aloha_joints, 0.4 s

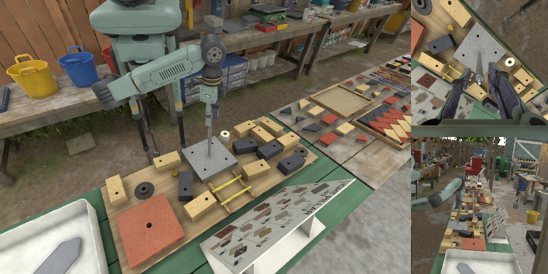R joints 15 109 -65 96 -67 111 -155, 594 274 264, 0 0 -100, -91 42 0, 36. Torso joints 619. Base. Camera 1146 185 715, -70 9 -70, 12 99 1
[0.264, 1.901, -1.139, 1.678, -1.169, 1.936, -2.713, 0.30, 0.619, 0.000, 0.000, 0.000]

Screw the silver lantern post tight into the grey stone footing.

[0.261, 1.902, -1.140, 1.677, -1.168, 1.936, -2.712, 0.00, 0.619, 0.000, 0.000, 0.000]
